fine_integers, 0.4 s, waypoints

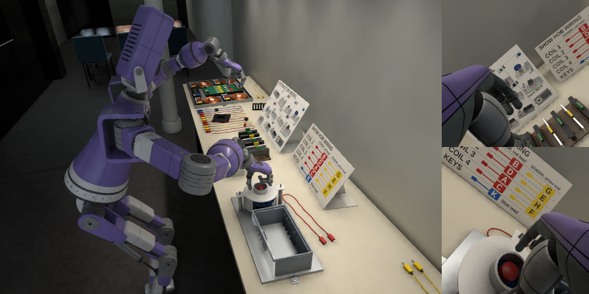R 516 -191 125, 1 1 -100, 100 1 1, 45, tips 15 6 124, 15 88 125, 7 43 73, -10 40 65. L 544 319 367, -1 0 -100, -99 15 1, 38, tips 15 -20 124, 24 -74 125, 6 -73 125, -10 -40 66. Base. Camera 209 -1162 883, 14 86 -49, 98 -20 -6
51637,-19088,12467,-22120,-22302,-198,4526,1535,552,12405,1519,8816,12549,662,4340,7326,-985,3995,6532,54423,31899,36742,20438,-23822,-90,3792,1482,-2042,12396,2388,-7351,12533,624,-7318,12532,-989,-4033,6616,0,0,0

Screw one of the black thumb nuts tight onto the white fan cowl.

53414,-27358,24386,-21127,-23217,-73,4557,1531,538,12406,1525,8859,12547,662,4357,7341,-986,3995,6587,54411,31898,36747,20438,-23822,-90,3794,1466,-2026,12396,2385,-7355,12531,627,-7308,12530,-989,-4030,6588,1,-3,0
